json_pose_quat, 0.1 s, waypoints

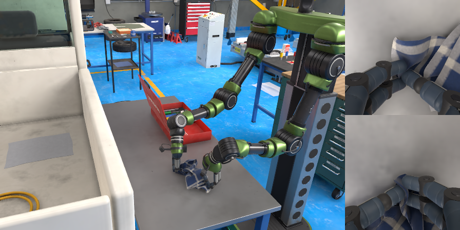R 674 41 837, 0 0 -100, -32 -95 0, 0, tips 0 -5 141, 12 8 144, -12 8 144. L 573 200 839, 0 0 -100, 49 -87 0, 0, tips 0 8 144, 12 -4 146, -12 -1 146. Base. Camera 1128 1123 1703, -33 -84 -44, -93 36 2
{"right": {"position": [0.674, 0.041, 0.837], "rotation": [0.000, 0.987, -0.161, -0.001], "gripper": 0.000, "thumb": [0.000, -0.005, 0.141], "index": [0.012, 0.008, 0.144], "middle": [-0.012, 0.008, 0.144]}, "left": {"position": [0.573, 0.200, 0.839], "rotation": [0.001, 0.967, 0.254, 0.000], "gripper": 0.000, "thumb": [0.000, 0.008, 0.144], "index": [0.012, -0.004, 0.146], "middle": [-0.012, -0.001, 0.146]}, "base": [0.000, 0.000, 0.000]}

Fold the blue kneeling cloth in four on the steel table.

{"right": {"position": [0.673, 0.041, 0.846], "rotation": [-0.001, 0.987, -0.160, 0.002], "thumb": [0.000, 0.008, 0.133], "index": [0.012, -0.006, 0.137], "middle": [-0.012, -0.005, 0.138]}, "left": {"position": [0.573, 0.201, 0.850], "rotation": [0.001, 0.968, 0.252, 0.002], "gripper": 0.001, "thumb": [0.000, -0.018, 0.129], "index": [0.012, 0.017, 0.134], "middle": [-0.012, 0.020, 0.134]}, "base": [0.000, 0.001, 0.000]}
